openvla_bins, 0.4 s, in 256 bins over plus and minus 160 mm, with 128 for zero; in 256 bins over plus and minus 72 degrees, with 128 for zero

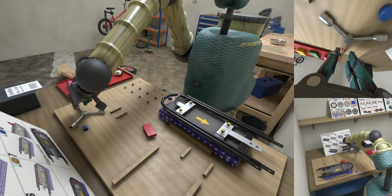R -257 9 578, -53 29 80, -71 36 -60, 26. Camera 415, 5 -83 -56

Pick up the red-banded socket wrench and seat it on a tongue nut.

127 131 132 128 128 128 42
